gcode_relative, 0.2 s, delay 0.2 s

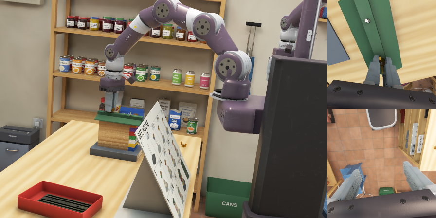R 345 -59 357, 0 0 -100, 0 100 0, 94. L 278 613 182, 0 1 -100, -80 60 0, 14. Base. Camera -1407 432 611, 97 -2 -24, 1 -99 10

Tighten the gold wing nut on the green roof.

T2 G91 G1 X0.0 Y0.1 Z0.0 A-0.3 B-0.2 C-7.9 S9.6
